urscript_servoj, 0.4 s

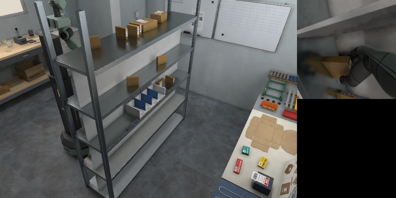R joints 62 28 55 -48 -55 15, 255 -648 78, -61 -20 -77, 31 -95 0, 48, tips 19 23 148, 31 89 150, 8 90 150, -13 49 79. Torso joints 827. Base. Camera -1267 -1926 1440, 68 45 -58, 56 -83 1
servoj([1.0798, 0.4804, 0.9656, -0.8440, -0.9533, 0.2664])
rq_move(149)
set_thumb([0.019, 0.023, 0.148])
set_index([0.031, 0.089, 0.150])
set_middle([0.008, 0.090, 0.150])
set_ring([-0.013, 0.049, 0.079])
set_torso([0.827])
set_base([0.000, 0.000, 0.0000])

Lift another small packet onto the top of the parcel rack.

servoj([1.0805, 0.4798, 0.9667, -0.8428, -0.9524, 0.2655])
rq_move(190)
set_thumb([0.019, 0.033, 0.148])
set_index([0.031, 0.080, 0.150])
set_middle([0.008, 0.079, 0.150])
set_base([0.000, 0.000, -0.0001])
